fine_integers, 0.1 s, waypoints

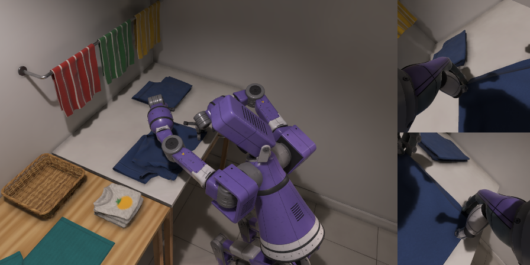R 550 -82 836, 1 0 -100, 66 -75 0, 55, tips 15 13 124, 21 83 126, 4 83 125, -13 81 122. L 734 21 873, 0 0 -100, -69 73 1, 0, tips 15 -45 122, 21 -58 125, 4 -56 124, -13 -54 122. Base. Camera -331 805 2032, 51 -51 -69, -67 -74 5
54961,-8223,83607,29374,11052,74,5459,1507,1345,12446,2104,8273,12567,372,8334,12489,-1290,8126,12173,73385,2146,87283,11603,-29164,-98,0,1529,-4460,12153,2133,-5827,12452,406,-5581,12358,-1252,-5374,12188,0,0,0

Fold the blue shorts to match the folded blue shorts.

54925,-8242,83246,29402,11075,7,2067,1707,3845,11946,2104,6773,12367,372,7434,12389,-1290,7726,12173,73422,2140,87266,11503,-29190,88,32,1920,-7060,10687,1988,-3935,11626,451,-4853,11997,-1253,-5435,12187,15,54,-6
